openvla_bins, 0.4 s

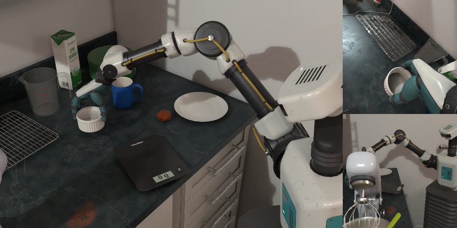R -266 9 1277, 3 91 41, -98 -6 21, 81, tips 16 0 125, 21 96 125, 4 97 125, -13 92 122, -28 93 108. Camera 817, 1 -82 -57

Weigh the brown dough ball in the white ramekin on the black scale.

167 134 101 129 80 96 177 128 128 128 128 128 128 128 128 128 128 128 128 128 128 128
